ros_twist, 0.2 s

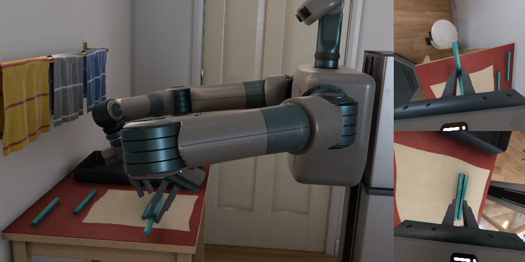R 548 -11 54, -44 0 -90, -90 0 44, 20. L 484 161 56, 43 0 -90, 90 1 43, 15. Base. Camera 272 1220 539, 10 -97 -23, -99 -11 3

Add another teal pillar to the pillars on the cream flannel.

right_twist: {linear: {x: 0.025, y: -0.032, z: 0.006}, angular: {x: -0.01, y: -0.11, z: 0.00}}
right_gripper: {position: 0.020}
left_twist: {linear: {x: 0.000, y: 0.000, z: 0.000}, angular: {x: 0.00, y: 0.00, z: 0.00}}
left_gripper: {position: 0.010}
cmd_vel: {linear: {x: 0.000, y: 0.000}, angular: {z: 0.00}}
